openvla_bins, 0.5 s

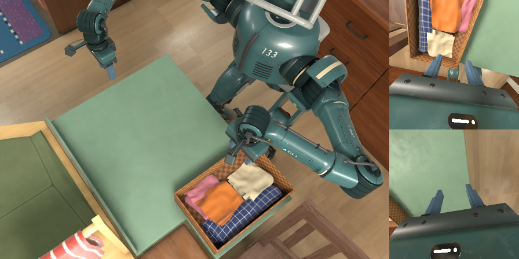R -285 -195 1231, 3 50 87, -60 -68 41, 54. L 132 65 1072, -4 41 91, -64 -71 28, 55. Base. Camera 1212, 4 -42 -91

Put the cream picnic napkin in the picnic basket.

130 116 110 137 122 131 158 87 92 135 110 143 125 159 128 128 128
